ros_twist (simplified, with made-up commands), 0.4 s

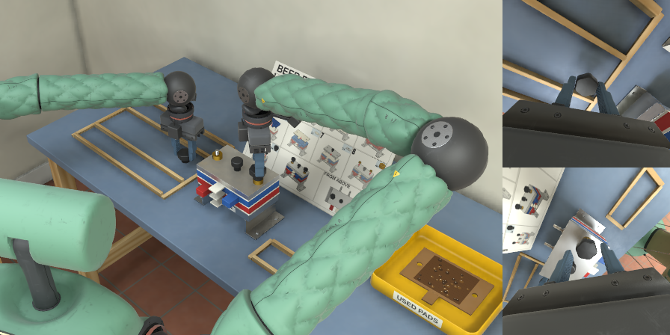R 674 -151 188, 0 0 -100, -92 -39 0, 52. L 818 111 52, 0 0 -100, -18 -98 0, 40. Camera -460 -528 1145, 73 26 -63, 32 -95 -1

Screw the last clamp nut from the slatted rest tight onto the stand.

right_twist: {linear: {x: -0.046, y: -0.051, z: 0.099}, angular: {x: 0.00, y: 0.00, z: 0.15}}
right_gripper: {position: 0.080}
left_twist: {linear: {x: -0.031, y: -0.014, z: 0.155}, angular: {x: 0.00, y: -0.01, z: 0.69}}
left_gripper: {position: 0.028}
